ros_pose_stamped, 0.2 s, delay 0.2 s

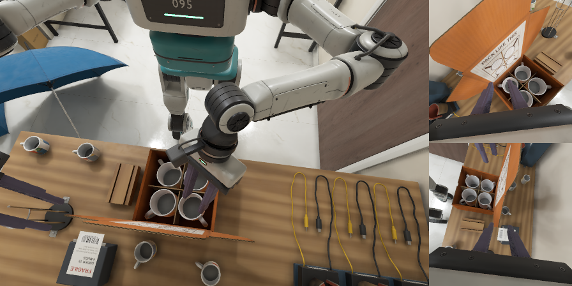R 647 -200 1113, 18 37 -91, 98 -3 18, 40. L 585 82 1057, 46 -19 -87, -58 -80 -13, 40. Base. Camera 629 123 1559, -35 -2 -94, -11 99 2
right_pose: {position: {x: 0.6469, y: -0.2003, z: 1.1132}, orientation: {x: -0.689, y: -0.694, z: -0.199, w: 0.068}}
right_gripper: {position: 0.0396}
left_pose: {position: {x: 0.5845, y: 0.0824, z: 1.0572}, orientation: {x: 0.914, y: -0.314, z: 0.256, w: 0.018}}
left_gripper: {position: 0.0399}
base: {forward: 0.0000, left: 0.0000, turn_left: 0.000}

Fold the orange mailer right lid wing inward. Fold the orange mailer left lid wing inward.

right_pose: {position: {x: 0.6472, y: -0.2007, z: 1.1102}, orientation: {x: -0.691, y: -0.692, z: -0.200, w: 0.066}}
left_pose: {position: {x: 0.6209, y: 0.1573, z: 1.1014}, orientation: {x: 0.819, y: -0.522, z: 0.233, w: 0.043}}
